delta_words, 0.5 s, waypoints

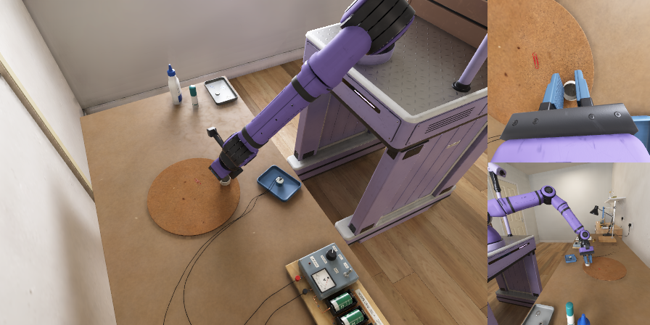R -89 765 603, -36 88 32, 68 1 74, 22. Camera 810, -2 77 64, 100 2 0

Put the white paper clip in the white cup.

R up 20 tipaway 0 open 38
